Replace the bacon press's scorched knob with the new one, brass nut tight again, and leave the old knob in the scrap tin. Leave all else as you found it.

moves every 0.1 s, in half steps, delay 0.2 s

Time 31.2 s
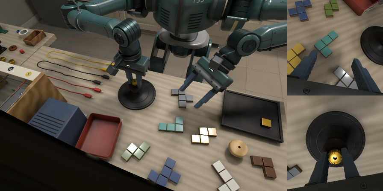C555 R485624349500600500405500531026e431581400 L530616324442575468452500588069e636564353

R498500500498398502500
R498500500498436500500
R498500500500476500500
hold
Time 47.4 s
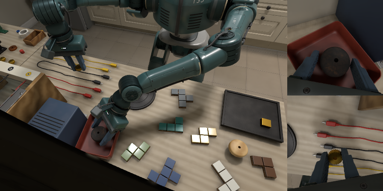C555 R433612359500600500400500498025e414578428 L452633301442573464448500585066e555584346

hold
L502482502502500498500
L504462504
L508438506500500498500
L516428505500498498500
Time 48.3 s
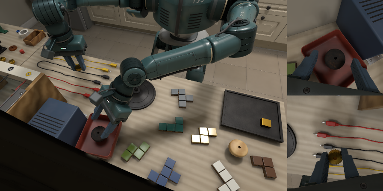C555 R433612359500600500400500498025e414578428 L459618302445575464446500584066e560574345

L616502491504490496500
L616504491504492496500e604476490
L618506491504492496500
L616504491504490496500
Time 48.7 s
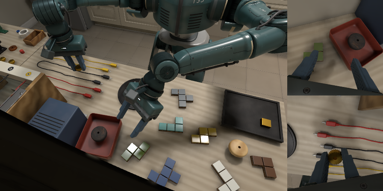C555 R433612359500600500400500498025e414578428 L482617300449577462440500580066e581567340

L616504491504490496500
L616504491504492496500
L618506491502492496500e597498520
L618506491502490496500
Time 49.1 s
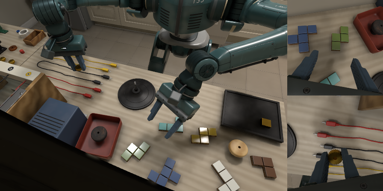C555 R433612359500600500400500498025e414579428 L507617299453579461435499576066e602565340

L616504491504490496500
L616504489504490496500
L616504489504490496500
L616504491504490496500
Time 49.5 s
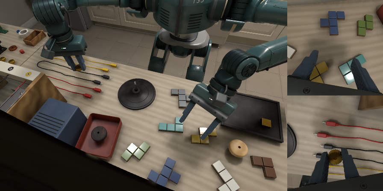C555 R433612359500600500400500498025e414579428 L532618297458581459430499571066e623566345

L616502491504490496500e577520548
L612504489502492496500e569522548
L597514486502492496500e554526541
L577524483502492496500
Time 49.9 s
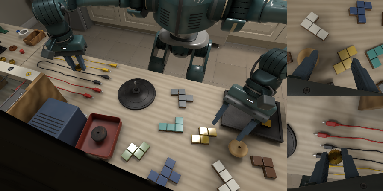C555 R433612359500600500400500498025e414579428 L557619295463583458425499566066e641571355

L541530482502494496500
L509530483502496498500
L495520488
hold
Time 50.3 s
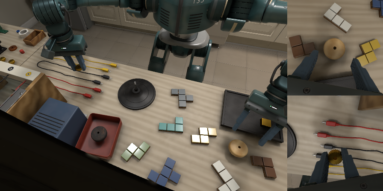C555 R433612359500600500400500498025e414579428 L570624292466584458422500563066e649576361

L500500500
hold
L498502500
L496510494
L491522488
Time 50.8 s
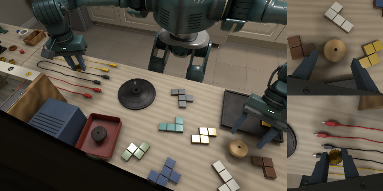C555 R433612359500600500400500498025e414579428 L569626291467584458422500562066e648576360

L485532485
L483536483
L485534483
L487528487498500502500
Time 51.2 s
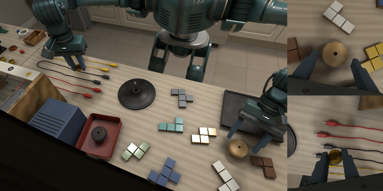C555 R433612359500600500400500498025e414579428 L567631289467584458422500562066e646576358

L494516492
hold
hold
L500500498500500500460
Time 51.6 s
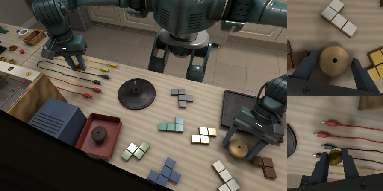C555 R433612359500600500400500498025e414579428 L565636286466584457422500562066e643577355

L500502498500500500460
L500502498500500500460
L500500500500500500460
L500500500500500500490
L500500500500500500490
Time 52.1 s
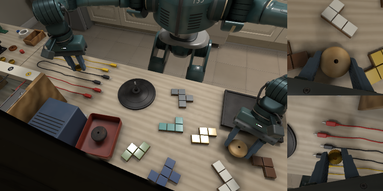C555 R433612359500600500400500498025e414579428 L565636286466584457422500562053e643578355

L500500500500500500490
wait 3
L494484504
L487464511
L475440517500504500500e492472500
L467426524500506500500
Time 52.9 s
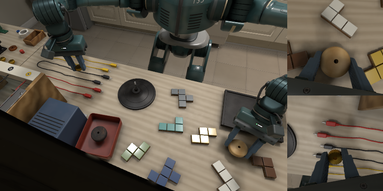C555 R433612359500600500400500498025e414579428 L565635286466584457422500562052e643577355

L456424535500508500500
L444432543500508500500
L431448552500510500500
L423460559500510500500
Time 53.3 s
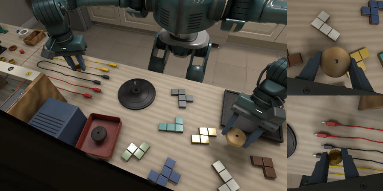C555 R433612359500600500400500498025e414579428 L558621291464584458424500565052e641571355

L416474563500510500500e453462483
L412484567500510500500
R500500500 L410494569500510500500
L410498569500510500500
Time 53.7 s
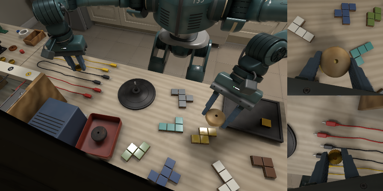C555 R433612359500600500400500498025e414579428 L542612303462584461429500570052e634564352

L410498569500510502500e427470484
L408498569502510502500e423468486
L408498571502510502500e417472489
L410498569500510500500e413476493
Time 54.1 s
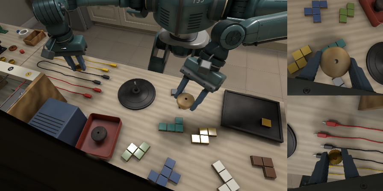C555 R433612359500600500400500498025e414579428 L522611318460584463434501575052e619558347

L410498569500510500500e410480497
L410496569500510500500e410482501
L412500569500510502500e410486507
L418506565500510502500
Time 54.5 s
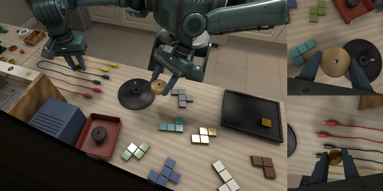C555 R433612359500600500400500498025e414579428 L503610332457584467439501579052e601552345

L439512548
L462514528500504500500
L483512513
L494504504
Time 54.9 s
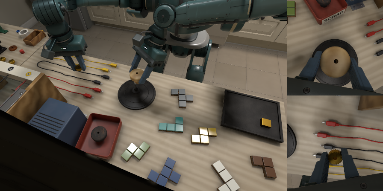C555 R433612359500600500400500498025e414579428 L486612345455584469444501583052e583550347

hold
hold
hold
L500510500
L500522500
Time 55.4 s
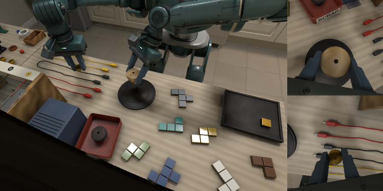C555 R433612359500600500400500498025e414579428 L484613347455584470445501583052e580551347

L500530500
L500532500
L500534500
L500534500
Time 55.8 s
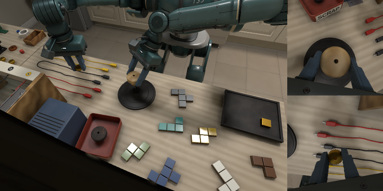C555 R433612359500600500400500498025e414579428 L483618347455584469445501583052e580552346

L500532500
L498530500
L500524500
L500518500
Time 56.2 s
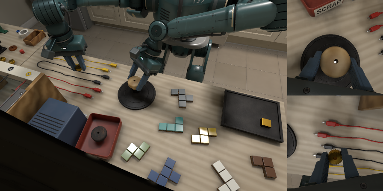C555 R433612359500600500400500498025e414579428 L484625347455584470445501583052e578555345

hold
hold
hold
L500504498502490500500e490492507
L500504498502476500500
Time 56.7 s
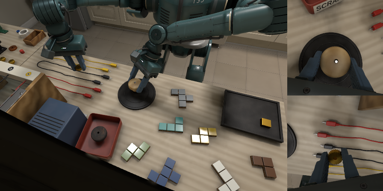C555 R433612359500600500400500498025e414579428 L484627347455584469445501583052e577557344

L500504498500468500500
L500504498500464500500
L500504498502466500500
L500504498502470500500
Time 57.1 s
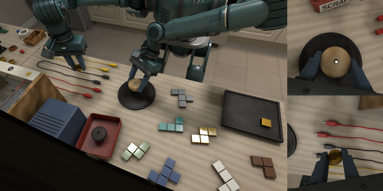C555 R433612359500600500400500498025e414578428 L484627347459584463434501575052e574555346

L500506498500482500500
hold
hold
L500506498502488500500
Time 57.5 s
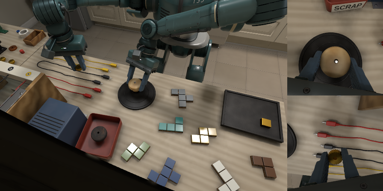C555 R433612359500600500400500498025e414579428 L484627347467584456420501560052e569554349

L500506498502476500500
L500506498500468500500
L502506498502464500500
L502506498502466500500
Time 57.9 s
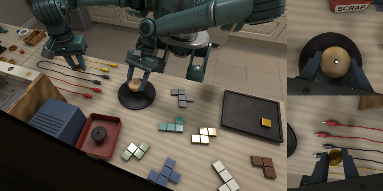C555 R433612359500600500400500498025e414579428 L484627347471584453415500553052e567553350

L500506498502470500500
L500504498502482500500
L500500498500494500500
hold
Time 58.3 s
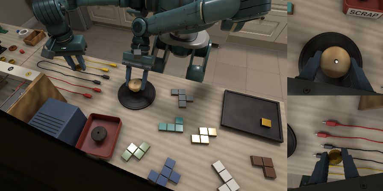C555 R433612359500600500400500498025e414579428 L484628346483584448405500531052e560553353

hold
L500504498
L500510498
L500512498
L500510498
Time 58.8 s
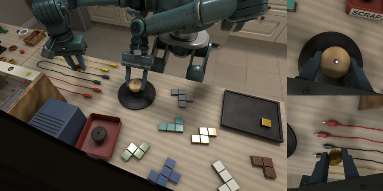C555 R433612359500600500400500498025e414578428 L484628346484584448404500529052e560554353

hold
L500506498
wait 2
L500500500
hold
L500500500500500500500
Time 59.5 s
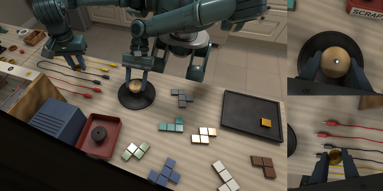C555 R433612359500600500400500498025e414578428 L484629346484584447404500529052e559554353

hold
L500500500500500500516
hold
hold
hold
